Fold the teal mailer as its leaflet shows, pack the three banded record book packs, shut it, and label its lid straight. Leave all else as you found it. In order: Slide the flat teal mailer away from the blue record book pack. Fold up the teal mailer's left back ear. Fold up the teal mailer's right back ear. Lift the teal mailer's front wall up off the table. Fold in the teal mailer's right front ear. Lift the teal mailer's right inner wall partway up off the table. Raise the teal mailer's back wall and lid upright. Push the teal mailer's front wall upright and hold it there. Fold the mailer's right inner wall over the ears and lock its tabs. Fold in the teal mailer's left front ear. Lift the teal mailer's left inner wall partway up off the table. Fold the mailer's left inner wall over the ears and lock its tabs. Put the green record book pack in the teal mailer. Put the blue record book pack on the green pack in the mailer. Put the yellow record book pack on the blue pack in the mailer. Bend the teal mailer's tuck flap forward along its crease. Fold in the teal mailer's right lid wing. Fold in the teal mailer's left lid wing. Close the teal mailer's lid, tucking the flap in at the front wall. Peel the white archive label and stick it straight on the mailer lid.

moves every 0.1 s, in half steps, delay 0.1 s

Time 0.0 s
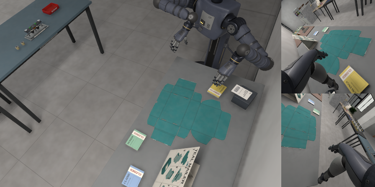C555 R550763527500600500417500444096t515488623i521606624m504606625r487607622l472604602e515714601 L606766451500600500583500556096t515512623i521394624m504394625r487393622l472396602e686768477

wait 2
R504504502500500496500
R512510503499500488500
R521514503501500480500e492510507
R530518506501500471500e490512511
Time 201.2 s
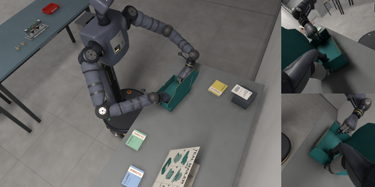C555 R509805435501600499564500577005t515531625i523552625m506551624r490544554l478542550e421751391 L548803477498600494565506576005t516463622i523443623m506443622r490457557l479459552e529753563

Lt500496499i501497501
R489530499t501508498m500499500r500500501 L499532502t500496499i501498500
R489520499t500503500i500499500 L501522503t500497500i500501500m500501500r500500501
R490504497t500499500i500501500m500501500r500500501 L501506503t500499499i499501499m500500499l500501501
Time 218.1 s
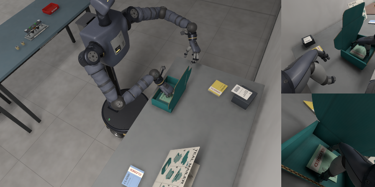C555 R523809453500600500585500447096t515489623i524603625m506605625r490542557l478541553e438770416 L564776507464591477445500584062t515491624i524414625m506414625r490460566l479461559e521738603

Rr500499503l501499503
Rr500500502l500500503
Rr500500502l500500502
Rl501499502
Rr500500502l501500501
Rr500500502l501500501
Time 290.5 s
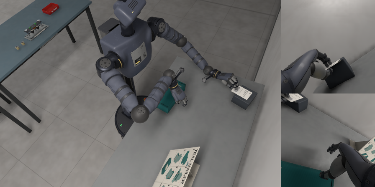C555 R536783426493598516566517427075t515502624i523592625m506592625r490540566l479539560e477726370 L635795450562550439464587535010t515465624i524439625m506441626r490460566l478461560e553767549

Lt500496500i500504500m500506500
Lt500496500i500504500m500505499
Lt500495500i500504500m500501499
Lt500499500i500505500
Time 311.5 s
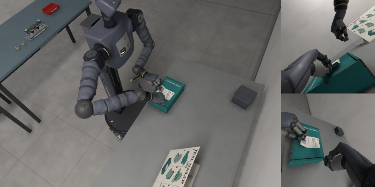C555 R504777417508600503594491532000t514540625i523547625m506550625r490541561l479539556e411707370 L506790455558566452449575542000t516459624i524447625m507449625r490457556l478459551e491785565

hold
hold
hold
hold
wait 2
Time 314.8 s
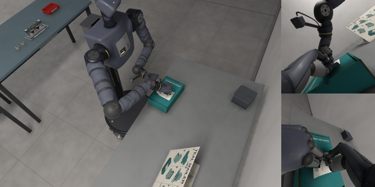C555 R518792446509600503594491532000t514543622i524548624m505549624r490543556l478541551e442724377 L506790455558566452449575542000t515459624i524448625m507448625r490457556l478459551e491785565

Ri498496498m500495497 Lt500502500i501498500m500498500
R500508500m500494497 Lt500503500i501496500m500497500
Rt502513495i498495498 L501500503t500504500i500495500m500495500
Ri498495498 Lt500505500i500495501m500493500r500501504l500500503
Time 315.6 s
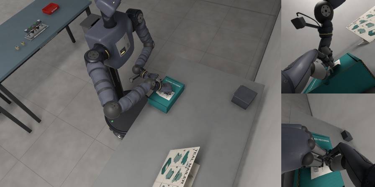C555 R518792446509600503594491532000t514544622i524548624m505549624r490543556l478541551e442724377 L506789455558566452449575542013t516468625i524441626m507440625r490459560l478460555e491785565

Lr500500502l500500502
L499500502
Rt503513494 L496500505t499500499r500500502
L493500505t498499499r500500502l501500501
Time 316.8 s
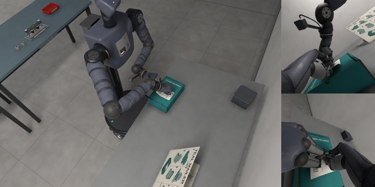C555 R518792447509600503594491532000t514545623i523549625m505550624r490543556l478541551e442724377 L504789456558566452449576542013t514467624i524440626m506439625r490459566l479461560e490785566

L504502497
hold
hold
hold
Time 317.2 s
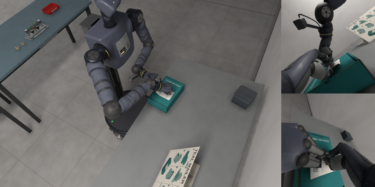C555 R518792447509600503594491532000t514545623i523549625m505550624r490543556l478541551e441724377 L505789455558566452449575542013t515467624i524440626m506439625r490459566l479461560e490785566

L492502507
L485502513e497498510
L481500515e497498510
L485496517502502501500i500501500m500501500
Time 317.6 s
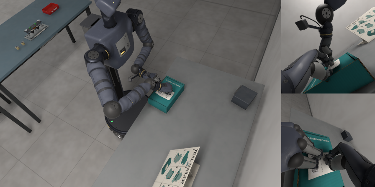C555 R518792447509600503594491532000t514545623i523549625m505550624r490543556l478541551e441724377 L503790457558566452449575542013t515467624i524440626m506439625r490459566l479461560e490785567

L498490523505508503500t500495499i499503499m500503499l500499499
L517482533506514505500t500498500i500502500m500502500
L544486537510520507500t500496499i500502499m500502499
L562494537513524511500t500499500i500501500m500501500l500500501
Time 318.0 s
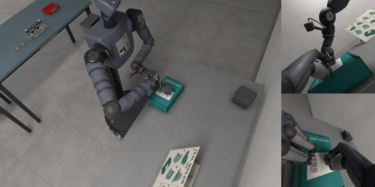C555 R518792447509600503594490532000t514545623i523549625m505550624r490543556l478541551e442724377 L502788462554568451450573547008t515465624i523442625m506442625r490459566l478461559e493782573

L572500535513526511500t500497499m500502499l501500500e592424567
L572500535513528511500t500500501i500501501m500501501
L572500535514528511500t500499500i500501500m500501500
L570500534515526510500t501494499i499503499m500503499r500500498l500500498
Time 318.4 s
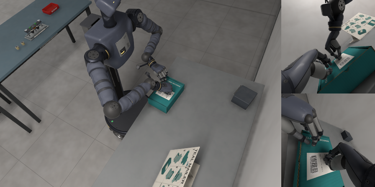C555 R518792447509600503594491532000t514545623i523549625m505549624r490543556l478541551e441724377 L516787470539576449456564563005t515463623i524443625m506443625r490459566l479461559e511767588

L570500534515526510500t500500501i500501500m500501500r500501500l500500501
L567502532513524511500t500496499i500503499m500502499r500500499l500501500
L543510521507516508500t499502501i501500501m500500501r500500501l500500501
L514520507
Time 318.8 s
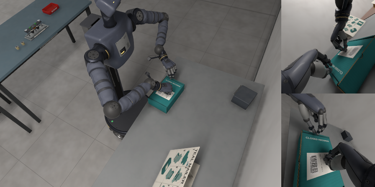C555 R518792447509600503594491532000t514545623i523549625m505549624r490543556l478541551e441724377 L530787478523584451465554577001t515461624i523445625m506445624r490460565l479461559e523746599

L500524500t500502501m500499501
L501522498
L501516498
hold
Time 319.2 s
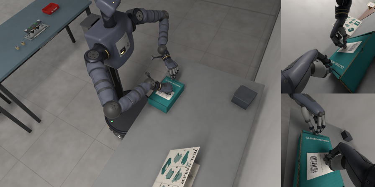C555 R518792447509600503594490532000t514545623i523549625m505550624r490543556l478541551e442724377 L531791479521585451467553578000t515458623i524445626m506445625r490460566l479461559e522745600

Lt499506502
Lt499508502
R496510500 L503508499t499509502
R481510511 Lt499510503
R465510525 Lt499511503
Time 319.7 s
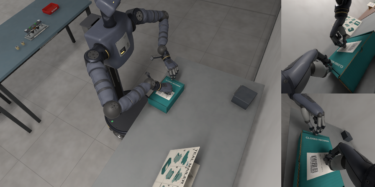C555 R518792447509600503594490532000t514545623i523549625m505550624r490543556l478541551e441724377 L531792479521585451467553578000t516457623i524445626m506444625r490460566l479461559e522746600

R456508532 Lt498512503
R457508533 Lt498512503
R474508536 Lt498513503
R492508539501502503500 Lt498514503
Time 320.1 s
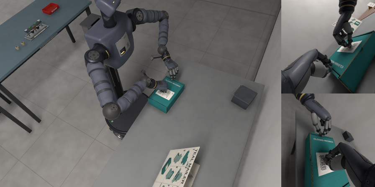C555 R510792452509600503594490532000t514545622i523549625m505550625r490543556l478541551e439728377 L531791479521585451467553578000t515458623i524445626m506444625r490460566l479461559e522746600

R515508528e531508513
R533506510 Lt499515503
R542504487
R544504473 Lt499516504
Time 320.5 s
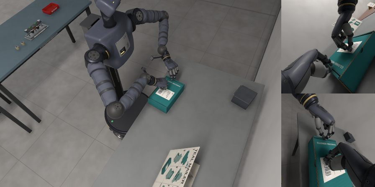C555 R512792458509600503595491531000t514545623i523549625m505549624r490543556l478541551e445730380 L531791479521585451467553578000t515458623i524445626m506444625r490460566l479461559e522746600

R546504465500500500500 Lt498517504
R544504464 Lt498517504
R544504464e512478499 Lt498518504
R540504464
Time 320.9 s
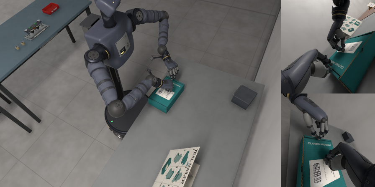C555 R521792452509600503594491531000t514545623i523549625m505549624r490543556l478541551e447727380 L531791479521585451467553578000t515459624i524445626m506444625r490460566l479461559e522746600

R518504458 Lt499518503
R494506453 Lt499519503
R477506451 Lt498520503
R467506457
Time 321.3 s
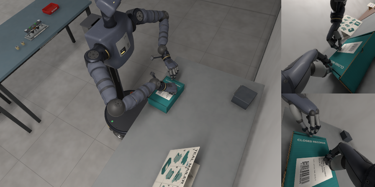C555 R526792444509600503594491531000t514545623i523549625m505549624r490543556l478541551e445723378 L531791479521584451467554578000t516459624i524445626m506444625r490460566l479461559e522746600

R460506476 Lt498521503
R458508500
R455508518 Lt498521503
R456508527
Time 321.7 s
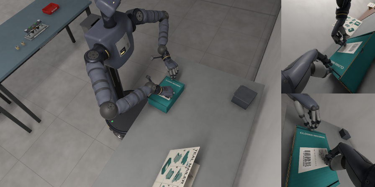C555 R518792440509600503594490531000t514545623i523549625m505549624r490543556l478541551e437722375 L531791478521584451467553578001t515460624i524445626m506444625r490460566l479461559e522746600

R456508532e488514501 Lt498521503
R455508534e490514502
R455508534
R458508531
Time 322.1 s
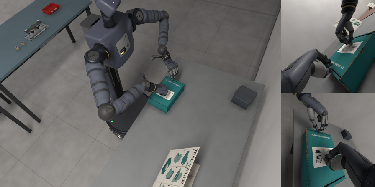C555 R509792446509600503594490531000t514545623i523549625m505549624r490543556l478541551e433725375 L531791478521584451467554578001t515461624i524445626m506444625r490460566l479461559e522746599

R473506518
hold
R496506503
hold
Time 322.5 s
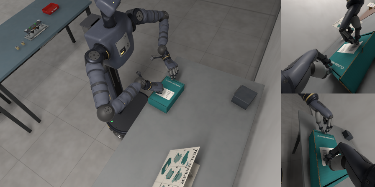C555 R503792450509600503595490531000t514545623i523549625m505549624r490543556l478541551e432728375 L531791478521584451467554578001t515461624i524445626m506444625r490460566l479461559e522746599

R497502501 L501510503
R497488501 L501496503
R498470499i498493497 L501478507t498525503i500495500m500495500e512478503
R492452485t502507497i499497498m501497498r500499502l501500501 L511456523t498524502i500493500m500493500
R481446466t501499500i500503500m501502500r500499504l501499503 L523440540t499514500i500496500m500496500
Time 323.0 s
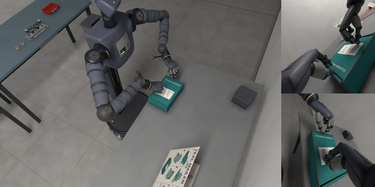C555 R503789450509600503595491531000t514545623i523549625m505549624r490543556l478541551e432726375 L531788479521585451467553578015t515473626i524444626m506443625r490460566l479461559e524744600

R466456446t501485502i501513501m501515501r500499506l501497506 L529442559t501500498i500491499m500491500
R456472432t500492502i501506501m501506501r500499504l501498507e408450484 L534458568t502486498i500497499m500497500
R452482425t500487501i500512500m500511500l500499505 L523478545t501494499i500490500m500490500
R454484426t500496500i499504500m500502500r500500502 L508494515t501500499i500490500m500490500
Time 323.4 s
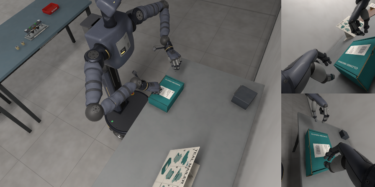C555 R497780439509600503595491531008t515536624i524558626m506560625r490541562l479539557e417716371 L538777491521585452466553578032t514481625i524435625m506434625r490460566l479461559e522727610

R455484427t500489500i499511500m500510500 Lm500492500
R458484431t500487500i500512500m500512500r500500502
R475490456m500511500r500500502 Lt500501500
hold
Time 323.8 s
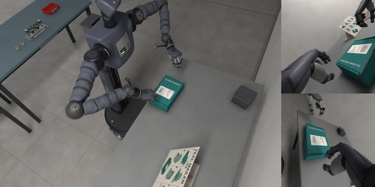C555 R487777423509600503595491531030t515524624i524570626m506569625r490541564l478539559e395710372 L539776492521585452466553578041t515481624i524425625m506425625r490460566l479461559e521725612

R500502500r500499501
Rr500499501
hold
hold
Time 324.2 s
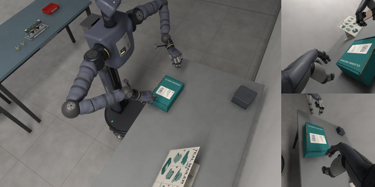C555 R486776421509600503595491531041t515519624i524575626m506575625r490540566l479539559e392709372 L539777493521585452466553578041t515481624i524425625m506425625r490460566l479461559e521725612

hold
hold
hold
hold
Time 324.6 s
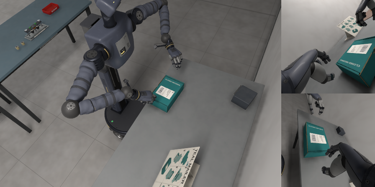C555 R486776421509600503595491531041t515518624i524575626m506575625r490540566l479539559e392709372 L539776492521585452466553578041t515481624i524425625m506425625r490460566l479461559e521725612

hold
hold
hold
hold
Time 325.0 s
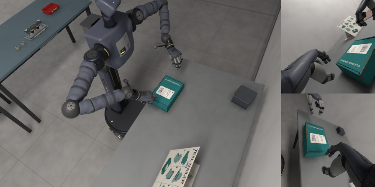C555 R486776421509600503595491531041t515518624i524575626m506575625r490540566l479539559e392709372 L539776492521585452466553578041t515481624i524425625m506425625r490460566l479461559e521725612

hold
hold
hold
hold
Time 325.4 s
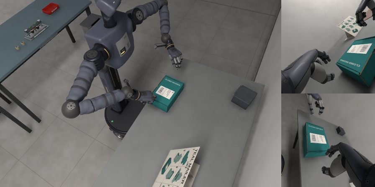C555 R486776421509600503595491531041t515518624i524575626m506575625r490540566l479539559e392709372 L539776492521585452466553578041t515481624i524425625m506425625r490460566l479461559e521725612

done
